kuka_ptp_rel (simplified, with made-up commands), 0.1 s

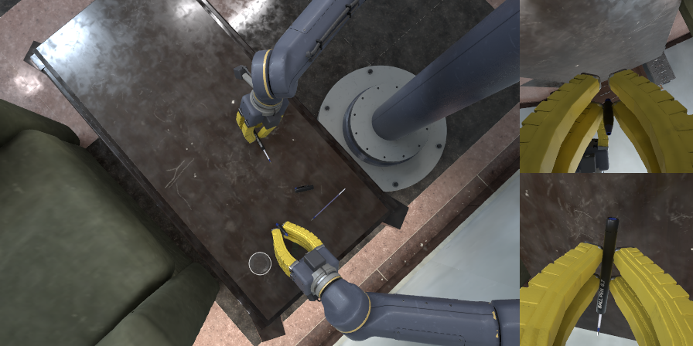R joints 16 4 -34 83 39 -89 -39, 543 -29 142, 27 19 -94, -95 -11 -29, 7. L joints 17 35 -39 71 -93 51 62, 559 224 159, 33 -74 -59, 94 19 29, 7. Camera 579 149 982, -2 -9 -100, -95 31 -1

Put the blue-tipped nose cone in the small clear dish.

R: PTP_REL {A1 0.39, A2 -0.15, A3 -0.40, A4 -2.64, A5 -0.38, A6 0.78, A7 -0.48}
R: GRIP(1.5)
L: PTP_REL {A1 0.91, A2 0.52, A3 -1.30, A4 -1.11, A5 -1.94, A6 -1.78, A7 -8.79}
L: GRIP(4.8)
